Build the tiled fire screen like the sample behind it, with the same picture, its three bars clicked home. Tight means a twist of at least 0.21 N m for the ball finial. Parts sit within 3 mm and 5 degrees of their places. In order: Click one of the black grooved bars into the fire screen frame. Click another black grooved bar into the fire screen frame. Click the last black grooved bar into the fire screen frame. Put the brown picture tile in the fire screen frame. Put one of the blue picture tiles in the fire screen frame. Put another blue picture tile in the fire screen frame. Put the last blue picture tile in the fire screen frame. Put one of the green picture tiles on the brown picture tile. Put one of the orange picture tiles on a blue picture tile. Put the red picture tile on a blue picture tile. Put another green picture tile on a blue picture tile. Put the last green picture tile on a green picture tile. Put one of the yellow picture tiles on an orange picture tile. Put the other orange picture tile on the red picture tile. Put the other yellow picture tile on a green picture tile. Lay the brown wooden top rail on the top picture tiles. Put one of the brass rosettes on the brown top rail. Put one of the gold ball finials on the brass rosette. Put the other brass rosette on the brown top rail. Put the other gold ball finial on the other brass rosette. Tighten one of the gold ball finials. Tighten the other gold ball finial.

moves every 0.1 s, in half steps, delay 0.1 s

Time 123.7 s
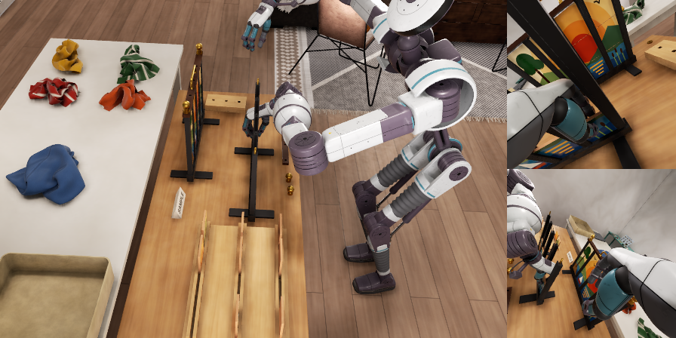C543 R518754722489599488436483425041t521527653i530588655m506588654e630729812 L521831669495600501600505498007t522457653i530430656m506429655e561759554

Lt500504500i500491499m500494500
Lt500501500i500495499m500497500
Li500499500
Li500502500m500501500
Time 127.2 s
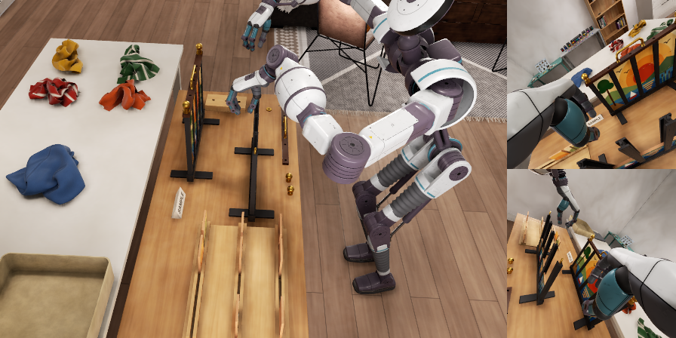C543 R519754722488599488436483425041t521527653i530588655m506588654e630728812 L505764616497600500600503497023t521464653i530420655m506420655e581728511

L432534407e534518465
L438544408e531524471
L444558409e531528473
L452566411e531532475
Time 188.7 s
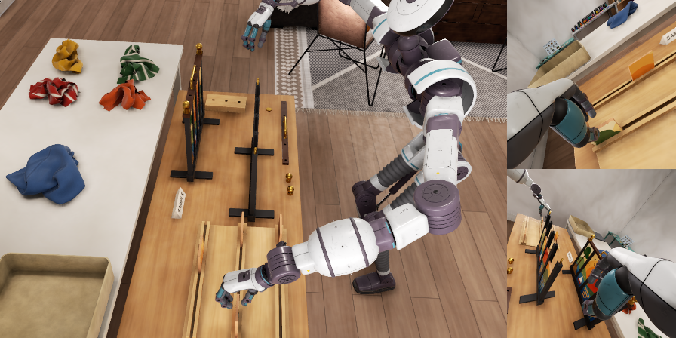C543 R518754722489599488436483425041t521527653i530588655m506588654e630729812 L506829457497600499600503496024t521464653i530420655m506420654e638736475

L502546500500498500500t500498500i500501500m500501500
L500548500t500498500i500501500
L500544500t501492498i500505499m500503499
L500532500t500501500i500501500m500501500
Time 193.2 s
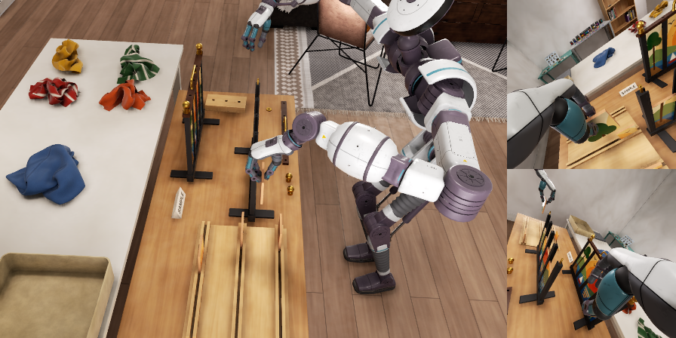C543 R519754722489599488436483425041t521527653i530588655m506588654e630729812 L523767537496600500600504498003t522455653i531432654m505431655e649720472

L508436599e445466515
L505440600e438460520
L501444604502500500500
L494452607
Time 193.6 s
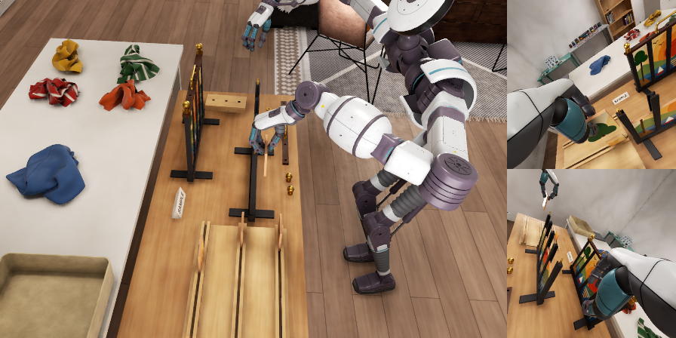C543 R518754722489599488436483425041t521527653i530588655m506588654e630728812 L525754557496600500600504498003t522455653i531432654m505431655e638713475

L486460607e412460540
L472476603e409456546
L464490593
L462502571
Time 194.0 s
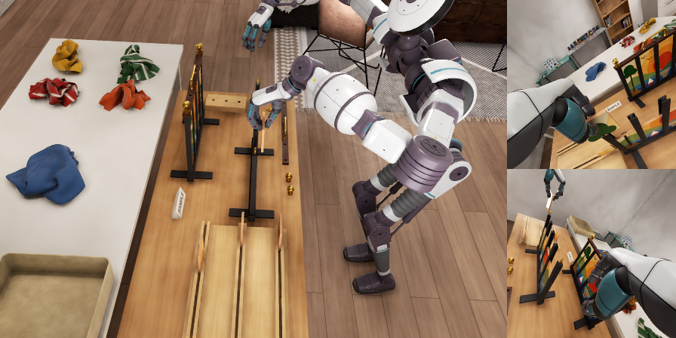C543 R519754722489599488436483425041t521527653i530588655m506588654e630729812 L522747578496600500600504498003t522455653i531432654m505431655e622705483

L470512546m501506496
L483508519
hold
hold
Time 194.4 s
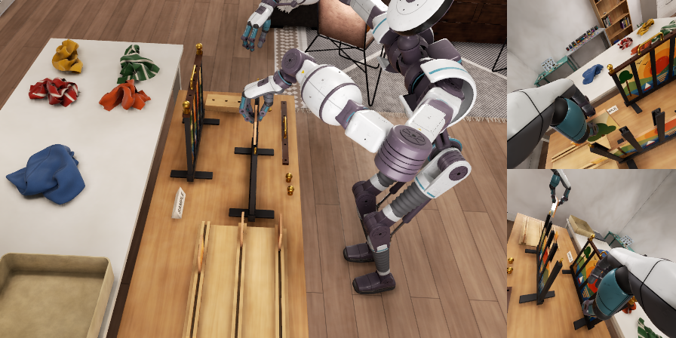C543 R518754722489599488436483425041t521527653i530588655m506588654e630728812 L516749587496600500600504498003t522455653i531432654m506431654e610703490

hold
hold
hold
hold
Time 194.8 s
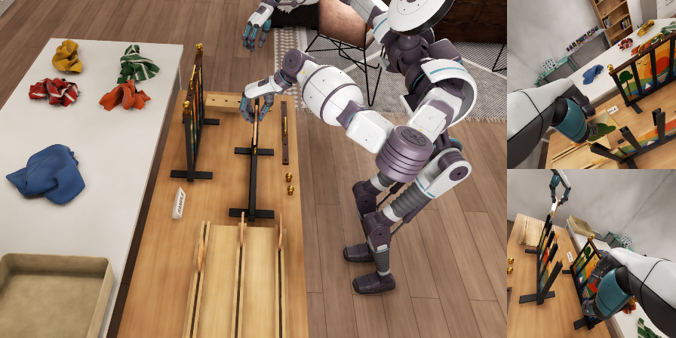C543 R519754722488599488436483425041t521527653i530588655m506588654e630728812 L516749587496600501600504498003t522455653i531432654m506431654e610703489

hold
hold
L503506505496498499500
L505512507490498498500
L504518511488498500500
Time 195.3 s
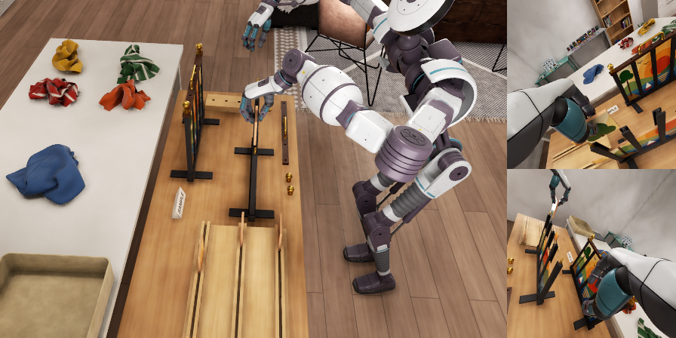C543 R519754722488599488436483425041t521527653i530588655m506588654e630728812 L517750587496600499600504499003t522455653i531432654m506431654e610703490

L502518511488500500500
L501518508488500500500
L502516502486500500500
L500516500e488490512
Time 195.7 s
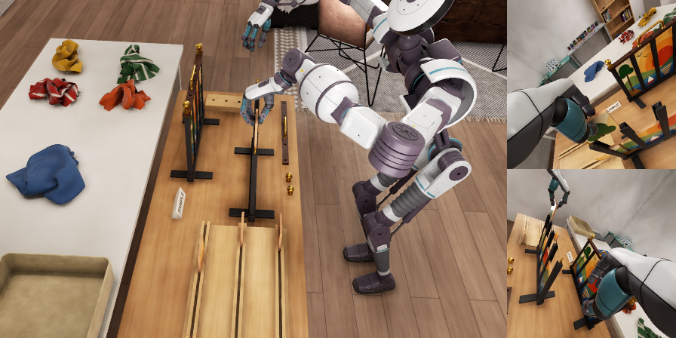C543 R518754722489599488436483425041t521527653i530588655m506588654e630728812 L517753588496599490600504499003t522455653i531432654m506431654e606702492

L500516502
L500512502
L501506504502500500500
L500506498506500499500
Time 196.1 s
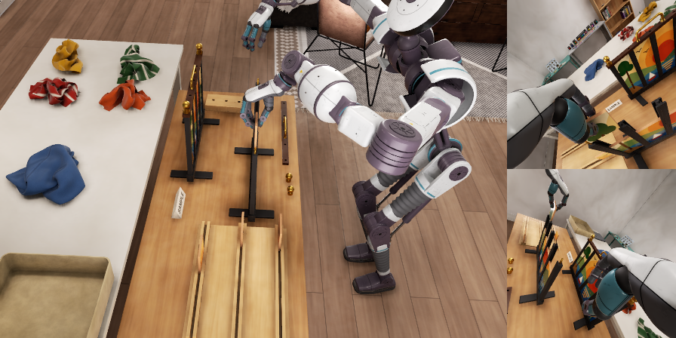C543 R518754722488599488436483425041t521527653i530588655m506588654e630729812 L517756588496599488600504499003t522455653i531432654m506431654e604701494

L499506492512500500500
L500510488514500500500
L500512486514500500500
L500518488510500500500
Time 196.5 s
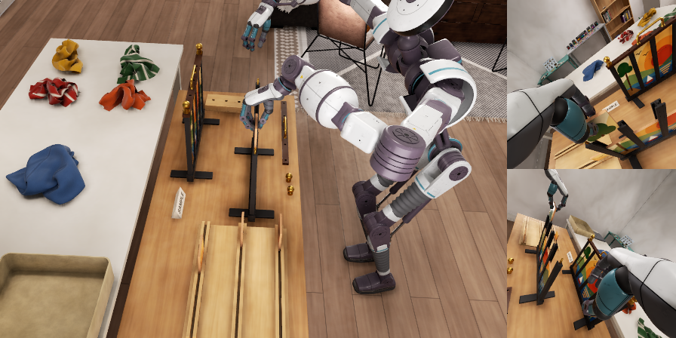C543 R518754722488599488436483425041t521527653i530588655m506588654e630729812 L517758587496600495600504499003t522455653i531432654m506431654e607704491

L500520490508500499500
L501514496
hold
hold
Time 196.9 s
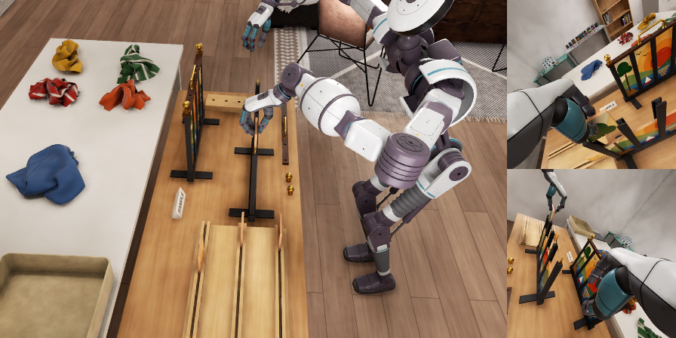C543 R518754722489599488436483425041t521527653i530588655m506588654e630729812 L517761586497600500600503499003t522455653i531432654m506431654e610708488

L500500500t503482494i498512495m500506498
hold
L500508500
L500522500
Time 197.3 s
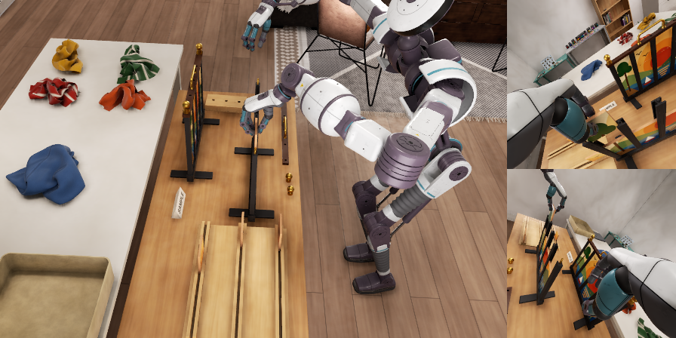C543 R519754722488599488436483425041t521527653i530588655m506588654e630729812 L517761586497600500600503499003t522455653i529432654m506431654e610708489

L500546500
L500566500e494522501
L500574500e494522499
L500566500
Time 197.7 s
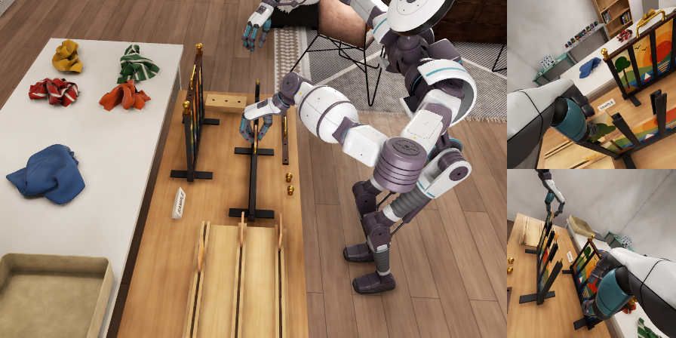C543 R519754722488599488436483425041t521527653i530588655m506588654e630729812 L517772586497600500600503499003t521455653i529432654m506431654e609711488

L502552500
L500534500
L500524500t502491497i500506498m500503498
Lt501500500i500501500m500500501
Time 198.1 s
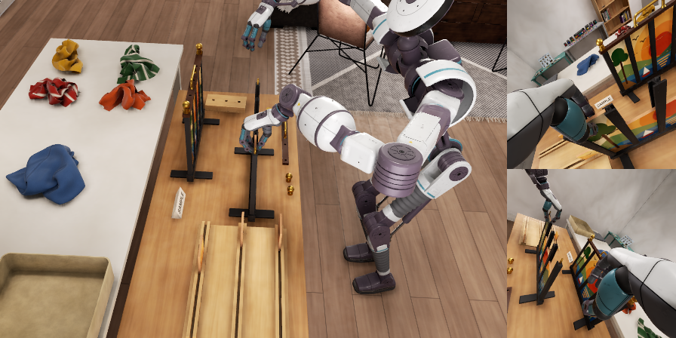C543 R519754722488599488436483425041t521527653i530588655m506588654e630729812 L517781586497600500600503499003t521455653i529432654m506431654e609716488

Lt500501500i500499500m500499500
hold
Lt500500499i500499500m500499500
Lt500501500i500499500m500498500
Lt500503500i500496500m500496500
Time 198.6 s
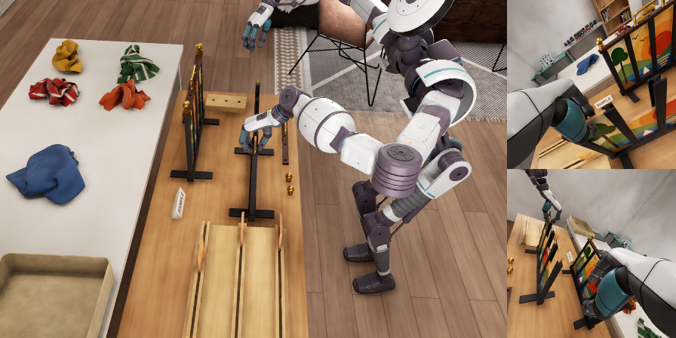C543 R519754722488599488436483425041t521527653i530588655m506588654e630729812 L517782586497600500600503499007t521457653i529430655m506430655e609716488

Lt500503500
Li500496500m500496500
Lt500500501
Li501498500
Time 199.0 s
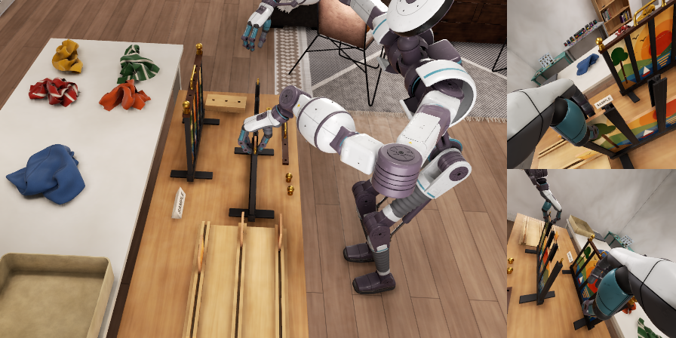C543 R519754722488599488436483425041t521527653i530588655m506588654e630729812 L517782586497600500600503499014t521460653i529426655m506425655e609716488

hold
hold
L500476500t500501500i500499500m500499500
L500454500t500505500i500495500m500496500
L504438499m500496500e508470499
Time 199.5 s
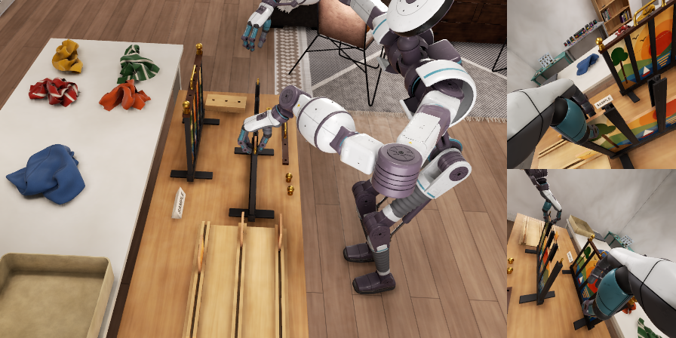C543 R518754722489599488436483425041t521527653i530588655m506588654e630729812 L517781586497600500600503499015t521460654i530424655m506424655e609716488

L511440494e515472494
L527436482e535472486
L544444469500502500500
L552462458
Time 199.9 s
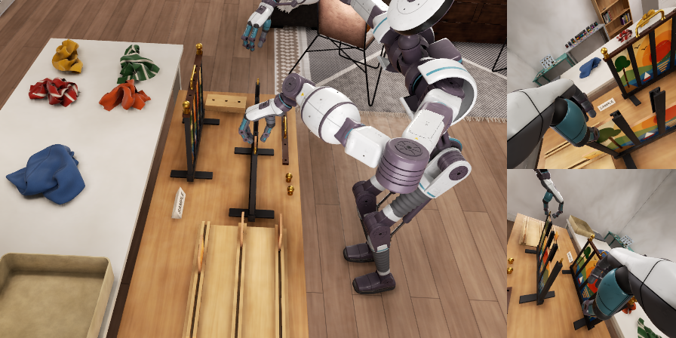C543 R518754722489599488436483425041t521527653i530588655m506588654e630728812 L520768585497600500600503499024t521464654i530420655m506420655e612710487

L553486452
L550522444500502498500
L549552437
L545578437
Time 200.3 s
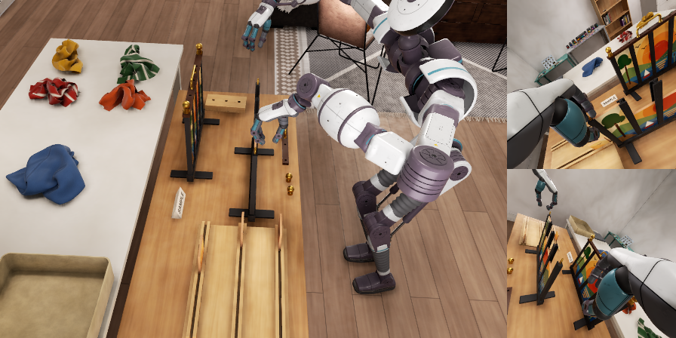C543 R519754722488599488436483425041t521527653i530588655m506588654e630728812 L530765575496600500600504498024t521464654i530420655m506420655e626712480

L537592439e578540471
L529602446e569538477
L522606451e555540485
L519608457500502500500e546538490
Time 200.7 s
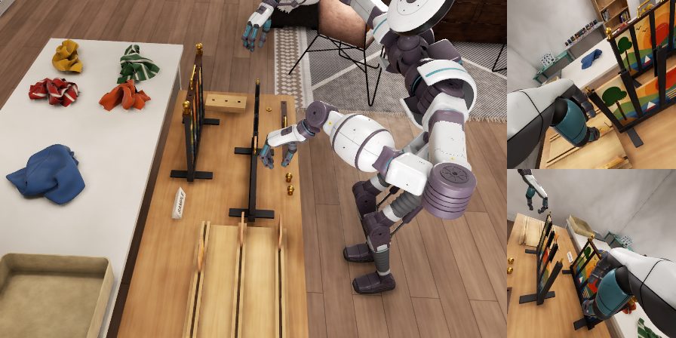C543 R519754722489599488436483425041t521527653i530588655m506588654e630729812 L538782563497600500600503497024t521464654i530420655m506420655e642721474

L515612458e540534491
L515614458e534532493
L513610460e525528496
L511608461e517520497
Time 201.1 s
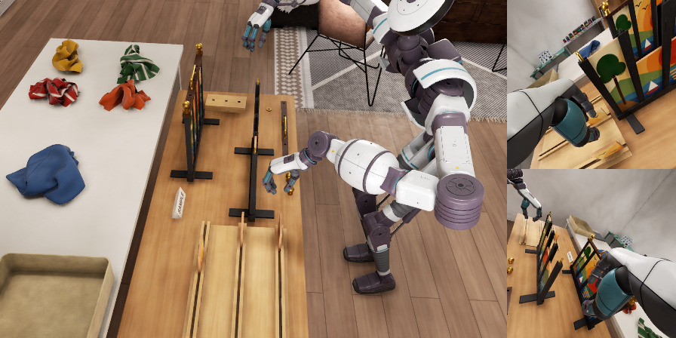C543 R519754722489599488436483425041t521527653i530588655m506588654e630729812 L541805554497600500600503496024t521465654i530420655m506420655e650728472

L510606465
L507584471
L505560481
L504530489
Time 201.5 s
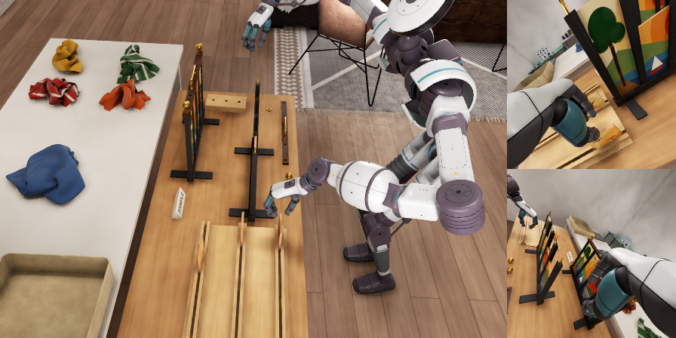C543 R518754722488599488436483425041t521527653i530588655m506588654e630729812 L543825547497600500600503496024t521465654i530420655m506420655e652733472

hold
L500500500
hold
hold
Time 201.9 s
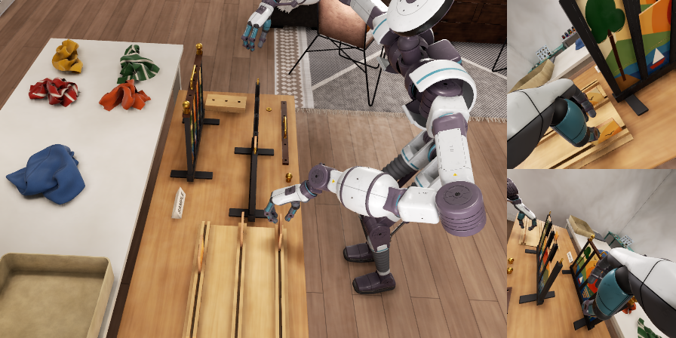C543 R519754722488599488436483425041t521527653i530588655m506588654e630729812 L544829546497600500600503496024t521465654i530420655m506420655e652734472

hold
L500512500t500497500m500501500
L500528500t501493499i500502500m500502500
L500544500t500498500i500501500
